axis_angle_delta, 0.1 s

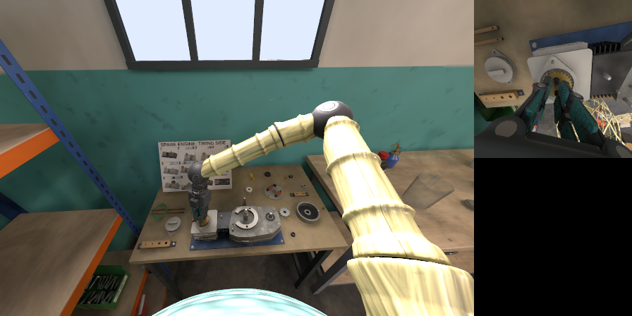R 550 128 931, -18 10 -98, -44 -90 -1, 16. Camera 137 -7 1576, 79 -6 -61, -7 -100 0

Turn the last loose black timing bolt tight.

position: -0.2 -0.7 0.0; rotation: -0.01 0.00 1.00 24.8
